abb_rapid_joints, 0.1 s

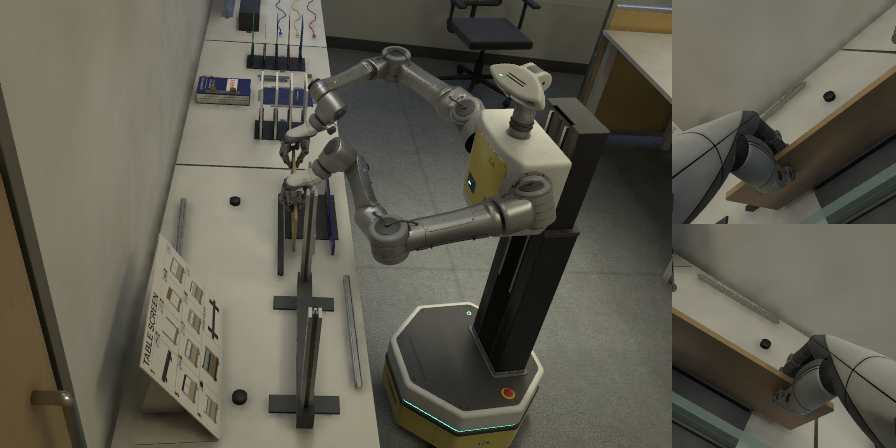R joints 55 84 -54 106 -115 54 -127, 622 -364 120, 6 9 -99, 99 -13 4, 3, tips 17 41 134, 25 61 135, 7 61 135, -11 45 61. L joints 75 16 -70 96 36 -91 82, 654 -127 119, 5 4 -100, -99 13 -4, 3, tips 17 -40 133, 25 -59 135, 7 -60 135, -11 -46 61. Torso joints 606. Base. Camera 954 1467 1317, -21 -76 -61, -98 19 9
T_ROB_R: MoveAbsJ [54.5,84.0,-54.5,105.6,-114.8,54.5,-126.9], vmax, fine, tool0;
T_ROB_R: g_MoveTo 3.3;
T_ROB_R: Set_thumb [17.1,41.4,133.7];
T_ROB_R: Set_index [24.8,60.8,134.8];
T_ROB_R: Set_middle [7.4,60.9,134.5];
T_ROB_R: Set_ring [-10.9,45.2,61.5];
T_ROB_L: MoveAbsJ [75.2,16.4,-70.1,96.3,36.3,-91.2,81.6], vmax, fine, tool0;
T_ROB_L: g_MoveTo 3.2;
T_ROB_L: Set_thumb [16.9,-40.1,133.4];
T_ROB_L: Set_index [25.3,-59.5,135.0];
T_ROB_L: Set_middle [6.7,-59.5,134.8];
T_ROB_L: Set_ring [-11.1,-45.6,61.4];
Set_torso [606.0];
Set_base [0.0,0.0,0.0];

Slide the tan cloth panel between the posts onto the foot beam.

T_ROB_R: MoveAbsJ [56.7,84.8,-53.5,105.1,-111.5,56.4,-129.2], vmax, fine, tool0;
T_ROB_R: g_MoveTo 0.0;
T_ROB_R: Set_thumb [18.9,59.8,126.4];
T_ROB_R: Set_index [23.2,51.5,131.1];
T_ROB_R: Set_middle [6.4,51.7,130.0];
T_ROB_R: Set_ring [-10.9,45.6,60.8];
T_ROB_L: MoveAbsJ [77.5,16.9,-68.3,96.9,38.9,-92.8,81.0], vmax, fine, tool0;
T_ROB_L: g_MoveTo 0.0;
T_ROB_L: Set_thumb [18.7,-58.5,126.6];
T_ROB_L: Set_index [23.5,-50.3,131.5];
T_ROB_L: Set_middle [6.2,-51.4,131.0];
T_ROB_L: Set_ring [-11.1,-46.1,60.3];
